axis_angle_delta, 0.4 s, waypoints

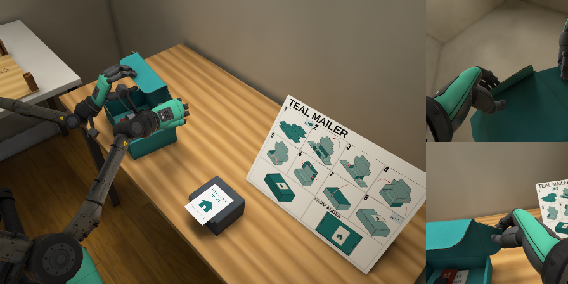R 656 -51 190, 46 62 -64, 89 -35 29, 0, tips 15 40 125, 21 53 126, 4 53 125, -13 53 122, -28 50 109. L 602 114 214, 99 -7 -8, -8 0 -100, 38, tips 15 -20 124, 21 -73 125, 4 -74 126, -12 -73 122, -27 -75 109. Base. Camera 303 -741 848, 40 56 -73, 81 -58 0

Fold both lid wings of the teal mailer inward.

right position: 0.0 0.0 0.1; rotation: -0.18 -0.45 -0.88 0.2; thumb: 0.2 2.3 -0.9; index: -0.1 -1.1 -0.4; middle: 0.0 -0.3 -0.1; ring: 0.1 -0.5 -0.1; little: 0.0 0.0 0.0
left position: -4.8 0.7 1.9; rotation: -0.61 0.77 -0.17 1.5; gripper: 3.5; thumb: 0.0 0.0 0.0; index: 0.0 0.2 0.0; middle: 0.0 0.2 -0.1; ring: 0.0 0.2 0.0; little: 0.0 0.0 0.0
base: 0.0 0.0 0.0
